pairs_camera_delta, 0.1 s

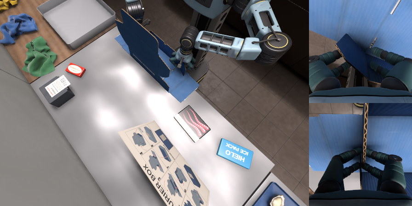R -91 -367 883, 1 31 95, 68 69 -23, 0, tips 18 -2 128, 19 12 120, -19 7 120, -19 -6 120. L 155 -216 822, 2 30 95, -92 -38 14, 41, tips 19 28 113, 19 -29 113, -19 -29 113, -19 29 113. Base. Camera 1577, -2 -31 -95

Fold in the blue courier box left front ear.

R: position x=-2 y=+2 z=+5 rotation rx=+0.2 ry=+0.3 rz=+0.0 grip=+1 thumb thumb_x=+0 thumb_y=+7 thumb_z=-4 index index_x=+0 index_y=-6 index_z=-2 middle middle_x=+0 middle_y=-8 middle_z=-3 ring ring_x=+0 ring_y=+8 ring_z=-3 | L: position x=-16 y=+3 z=-2 rotation rx=+0.2 ry=+5.6 rz=+18.7 grip=-1 thumb thumb_x=+0 thumb_y=+0 thumb_z=+0 index index_x=+0 index_y=+0 index_z=+1 middle middle_x=+0 middle_y=+0 middle_z=-1 ring ring_x=+0 ring_y=-1 ring_z=-1 | base forward=+0 left=+0 turn_left=+0.0
